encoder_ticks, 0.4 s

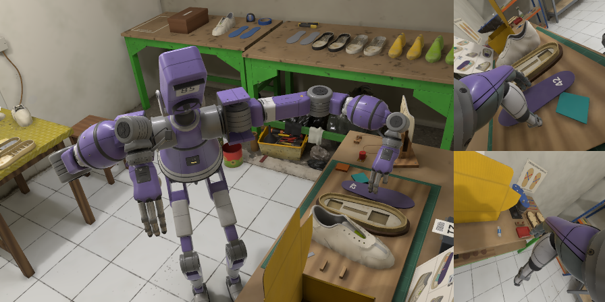R joints 144 36 -73 92 -102 98 -127, 568 -127 338, 0 0 -100, 100 0 0, 96, tips 15 -12 123, 21 106 124, 4 106 125, -13 107 122. L joints 129 95 -102 58 128 -83 -86, 344 618 56, -4 0 -100, -69 72 3, 78, tips 15 0 124, 24 -93 125, 6 -93 125, -10 -40 66. Torso joints 343. Base. Camera 1362 -45 1032, -82 11 -57, 21 97 -11
3684,2460,1215,3096,883,3160,605,96,15,-12,123,21,106,124,4,106,125,-13,107,122,3513,3132,885,2707,3505,1098,1064,78,15,0,124,24,-93,125,6,-93,125,-10,-40,66,343,0,0,2048

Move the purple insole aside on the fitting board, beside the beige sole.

3684,2461,1216,3097,883,3160,606,96,15,-12,123,21,106,124,4,106,125,-13,107,122,3516,3165,906,2783,3483,1115,1110,78,15,0,124,24,-93,125,6,-93,125,-9,-40,66,343,0,0,2048
